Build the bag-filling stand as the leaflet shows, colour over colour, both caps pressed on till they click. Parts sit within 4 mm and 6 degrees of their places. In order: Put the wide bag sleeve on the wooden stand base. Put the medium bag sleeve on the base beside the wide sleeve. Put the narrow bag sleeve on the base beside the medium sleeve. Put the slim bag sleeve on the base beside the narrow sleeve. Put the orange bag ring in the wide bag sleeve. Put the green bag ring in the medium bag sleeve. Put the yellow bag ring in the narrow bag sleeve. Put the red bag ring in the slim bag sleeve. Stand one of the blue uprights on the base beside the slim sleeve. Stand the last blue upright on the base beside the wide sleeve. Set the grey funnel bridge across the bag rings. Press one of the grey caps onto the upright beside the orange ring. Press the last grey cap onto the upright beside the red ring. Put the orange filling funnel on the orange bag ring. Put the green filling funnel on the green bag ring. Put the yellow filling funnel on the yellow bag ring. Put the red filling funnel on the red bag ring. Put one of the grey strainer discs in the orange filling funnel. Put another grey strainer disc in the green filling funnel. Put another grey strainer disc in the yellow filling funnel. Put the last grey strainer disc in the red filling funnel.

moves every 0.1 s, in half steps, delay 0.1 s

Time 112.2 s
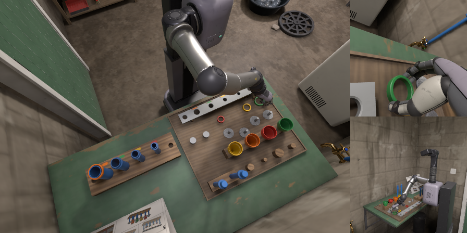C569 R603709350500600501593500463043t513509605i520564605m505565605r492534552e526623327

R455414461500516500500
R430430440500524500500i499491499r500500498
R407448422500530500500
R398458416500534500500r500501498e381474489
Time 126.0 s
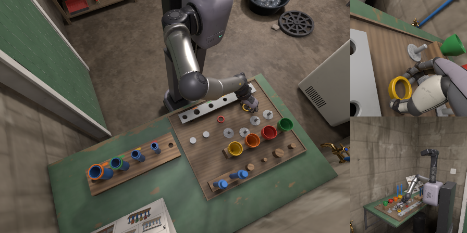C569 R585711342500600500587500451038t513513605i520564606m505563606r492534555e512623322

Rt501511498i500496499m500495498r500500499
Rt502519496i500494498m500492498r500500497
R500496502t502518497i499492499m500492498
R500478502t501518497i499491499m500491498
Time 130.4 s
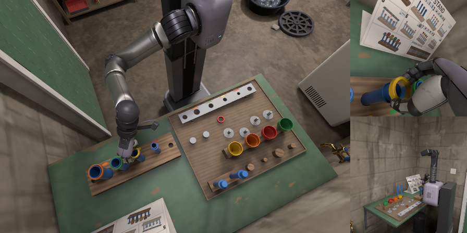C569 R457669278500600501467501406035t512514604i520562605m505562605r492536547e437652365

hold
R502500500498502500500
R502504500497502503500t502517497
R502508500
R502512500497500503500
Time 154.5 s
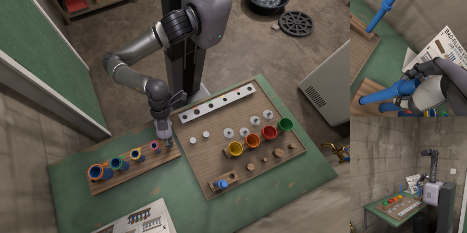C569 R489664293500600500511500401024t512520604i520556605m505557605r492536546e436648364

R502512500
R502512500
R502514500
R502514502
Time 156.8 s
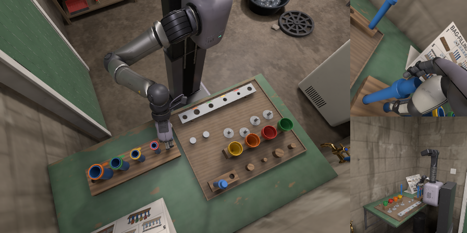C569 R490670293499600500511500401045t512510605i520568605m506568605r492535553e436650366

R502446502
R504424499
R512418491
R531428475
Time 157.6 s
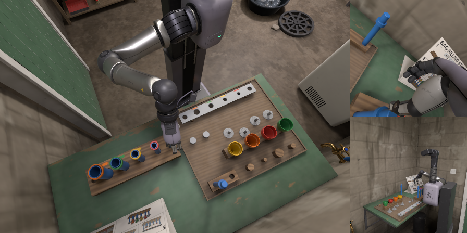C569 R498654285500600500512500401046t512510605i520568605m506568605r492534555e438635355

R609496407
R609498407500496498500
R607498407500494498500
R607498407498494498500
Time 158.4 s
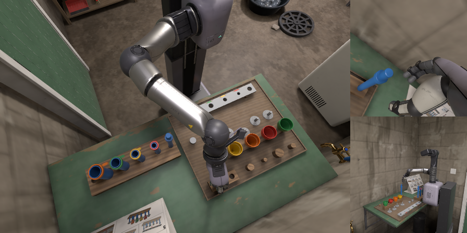C569 R532653255500600501518501402046t512510605i520568605m506568605r492534555e471605332

R536524470
R519518486498498500500
R509510494
hold
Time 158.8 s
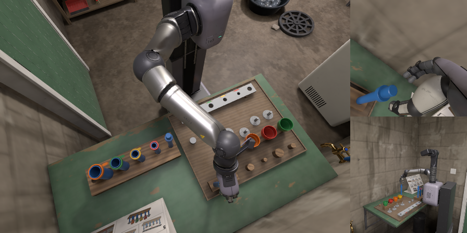C569 R537656250500600500519500402046t512510605i520568605m506568605r492534555e480605328

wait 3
R501498504
hold
R499496504
hold
hold
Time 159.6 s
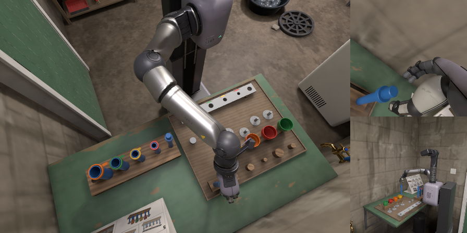C569 R537657250500600500519500402046t512510605i520568605m506568605r492534555e480606328

R501498504
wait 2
R503512503
R505528505e499516494
R505542505
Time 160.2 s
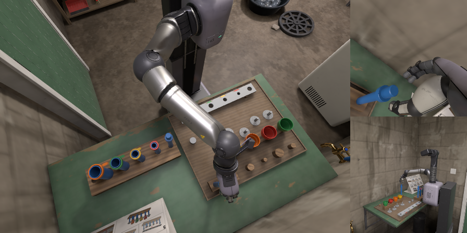C569 R537658250500600500519500402046t512510605i520568605m506568605r492534555e480606328

R503544503
R502544502
R501544504
R501542504
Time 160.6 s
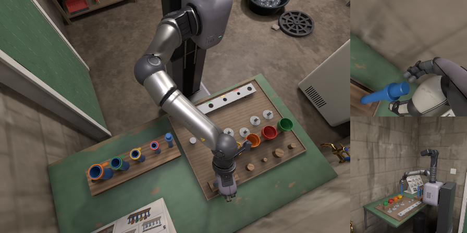C569 R538666251500600500519500402046t512510605i520568605m506568605r492534555e480609326

R501536504
R500524502
R502512502
hold
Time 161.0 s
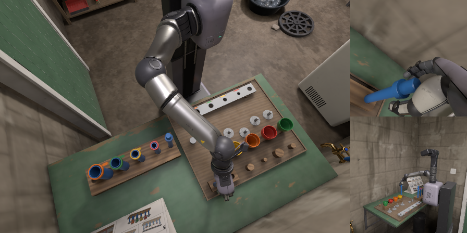C569 R538671251500600500520500402046t512510605i520568605m506568605r492534555e481610326

hold
hold
Rt500504500i500496500m500496500
Rt500505500i500495500m500495500
Rt500505500i500495500m500495500
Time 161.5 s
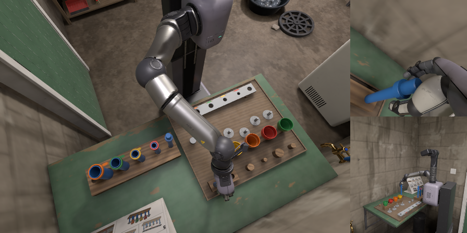C569 R538671251500600500520500402042t512511605i520566605m506566605r492534555e481611326

Rt500505500i500495500m500495500
Rt500505500i500495500m500495500
Ri500495500m500495500
Rt500505500i500495500m500495500
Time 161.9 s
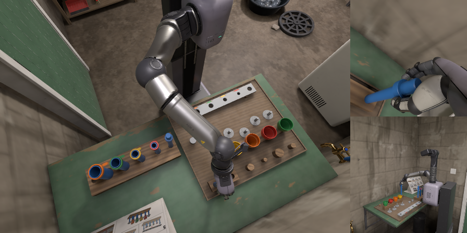C569 R538671251500600500520500402030t512517605i520560605m506560605r492534555e481611326

Rt500500499i500495500m500495500
Rt500502500i500499500m500499500
Rt501510498i500496499m500496498r500500499
Rt502520495i499494498m499494497r500500497
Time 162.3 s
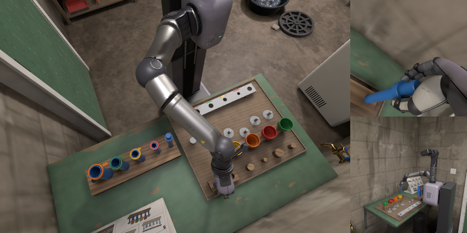C569 R538671251500600500520500402028t512517605i520557606m506557606r492534555e481611326

Rt502524493i499490497m499490496
R501494504t502522493
R501478504t501518495r500500498
R501460504t501515496i499492498m500492497r500500498
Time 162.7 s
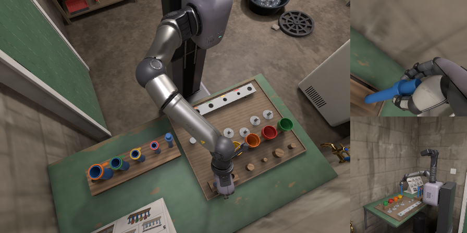C569 R538671251500600500520500402025t513520604i520557605m505558605r492534552e481611326

R499442504r500500498
R495434505r500500498
R475434509r500500498
R450442517500498500500t501516496m500491497r500501498e447492522
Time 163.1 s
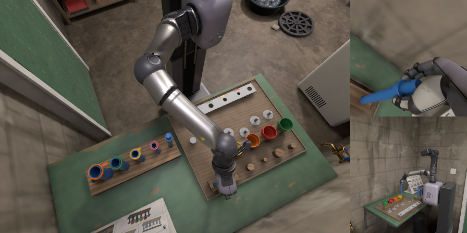C569 R537662251500600500520500402025t513520604i520557605m505558605r492534550e480608327

R418458526500496500500t501518495i498491497m500490497e419506530
R393474534t501516496i498492498m500491497r500501499
R377484537500496500500t501515496m500492497r500501499
R374490540500496500500
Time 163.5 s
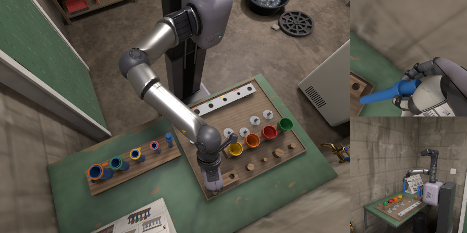C569 R524656254500600500521500402025t512520604i520557605m505557605r492535548e469608331

R378492539500494500500t502518496i499491498m500491497
R385492537t502520494i499490497m499490496
R406494531502496502500t502522494i499489497m499489496
R431496523
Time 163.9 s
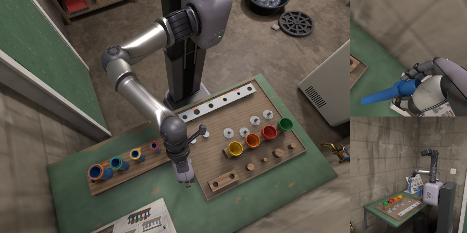C569 R503655260501600499523499403025t512519604i520556605m505557605r492536547e452615341

R460496515
R483498508500498500500
hold
hold
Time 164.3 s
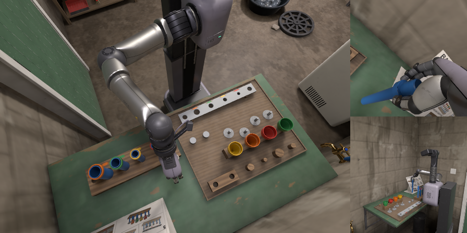C569 R496655262500600500525500403025t512520604i520556605m505557605r492536547e446620345

R500498502
hold
B499497500
B497488500
B495474500
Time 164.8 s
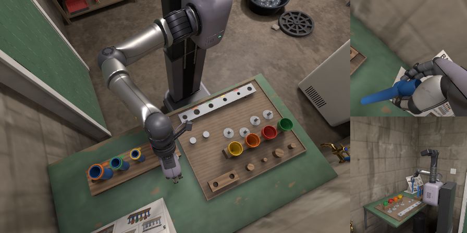C569 R496655262500600500525500403025t512520604i520556605m505557605r492536547e446620345

Rt501515496i499493498m500492498 B493461500
B490451500
B488444500
Rm500492497 B488440500
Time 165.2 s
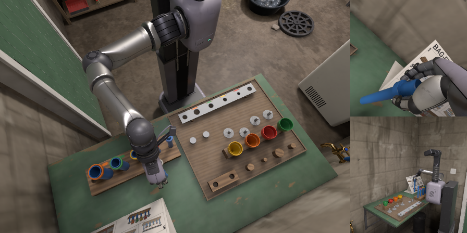C569 R482655257500600500525500403025t512519604i520557605m505557606r492536547e431620341

B488440500
B488442500
B489447500
R505496503 B491456499
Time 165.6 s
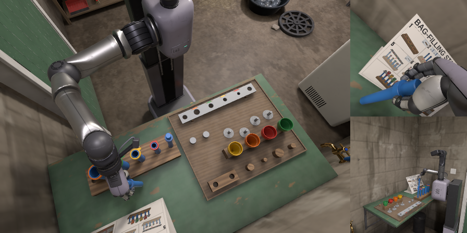C569 R456655249501600500525500403025t512519604i520557605m505557606r492536547e406620333

B493468499
B496480500
hold
hold
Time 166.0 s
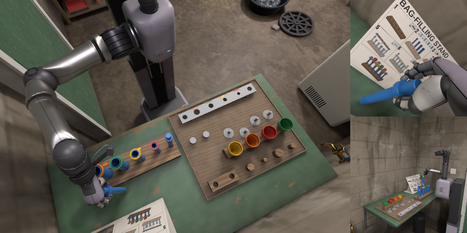C569 R441655245501600500525500403025t512519604i520556605m505557606r492536547e391620328

hold
hold
hold
hold
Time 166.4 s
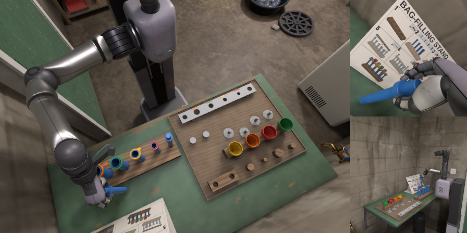C569 R442654245500600500525500403025t512519604i520556605m505557606r492536547e392620328

hold
hold
R481498498500502500500
R458498493500504500500
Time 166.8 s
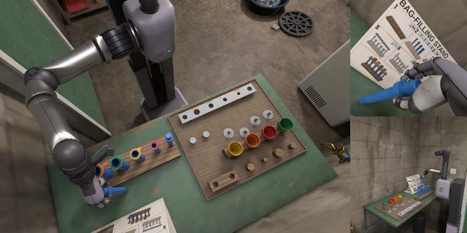C569 R442655245500600500525500403025t512519604i520556605m505557606r492536547e391620328

R424498490500508500500
R401498489500510500500
R387498498500512500500
R382498513500512502500
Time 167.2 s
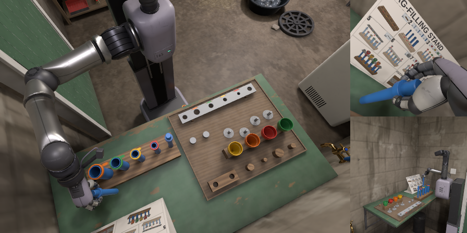C569 R431655243501600500521500402025t512519604i520556605m505557606r492536547e389624330

R391498536498512502500t503518495i498491497m500491496
R404500556498512502500t502517496i498492498m500491497
R427508561500510502500t503519495i499491497m500491496
R451516556500508502500t502521494i499490497m499490496
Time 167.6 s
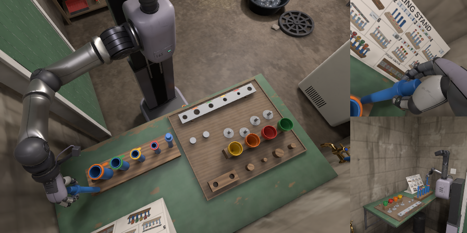C569 R413655247500600500515500401025t513519604i519556605m506557605r492536547e384635337

R472526541t502522494i499489497m499489496
R486530528
R495524515500502500500t502519495i499491498m500491497
Rt501515496i499492498m500492497
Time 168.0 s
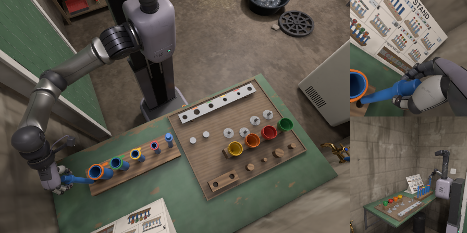C569 R406659255500600500511500401025t513520605i520556605m505557605r492536547e382646344

hold
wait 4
R502498500
hold
R504498499
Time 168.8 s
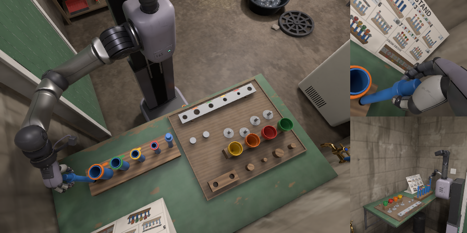C569 R406660255500600500511500401025t513519604i520556605m506557605r492536547e382646344

hold
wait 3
R500502500
R498506500
R498510500502500500500
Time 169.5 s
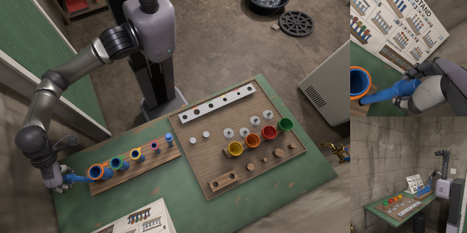C569 R406661255500600500511500401025t513519604i520556605m506557605r492536547e382646344

R498512500
R500512500
R502512500
R502512500
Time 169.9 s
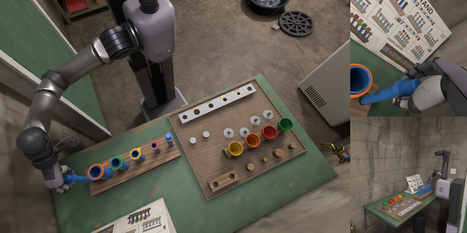C569 R405663255500600501511501401025t513519604i520556605m506557605r492536547e382646344

R502512502
R502514502
R502514502
R502514502
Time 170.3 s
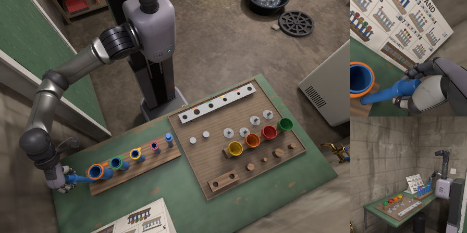C569 R405665255500600501511500401025t513519604i520556605m506557605r492536547e382647345

R502512502
R502512502
R502512502
R502512502
